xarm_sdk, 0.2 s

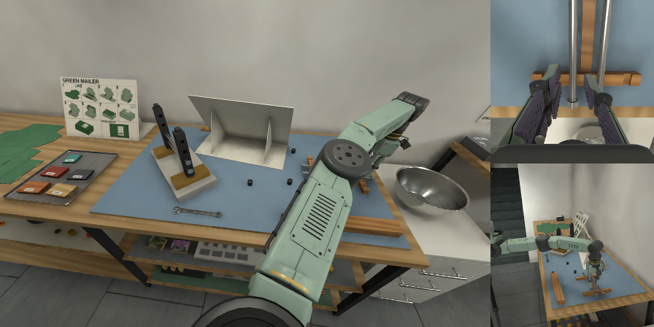R 774 -425 85, 1 11 -99, 100 -9 0, 30. Base. Camera 240 3 560, 75 3 -66, 3 -100 0
arm.set_servo_cartesian([774.4, -425.2, 85.1, 179.9, -6.3, 84.7])
arm.set_gripper_position(210)
base.move(0.0, 0.0, 0.0)

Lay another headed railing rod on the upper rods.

arm.set_servo_cartesian([775.2, -417.2, 77.1, 179.9, -6.2, 84.6])
